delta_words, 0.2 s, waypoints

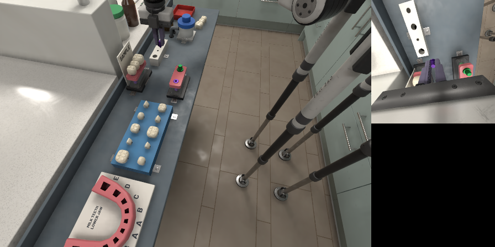R -104 422 654, -1 100 0, 97 1 -22, 11. Base. Camera 1403, -1 84 54, 100 1 0

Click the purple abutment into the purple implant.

R right 22 near 56 tipaway 0 close 11 B500500500
